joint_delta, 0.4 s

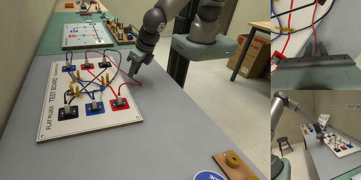R joints 25 45 -43 109 18 33 67, 251 -465 838, -25 -22 -94, -67 75 0, 26. Torso joints 486. Camera 823 -648 1172, -78 27 -57, 30 95 4

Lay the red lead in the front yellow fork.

R521521518499511474489500
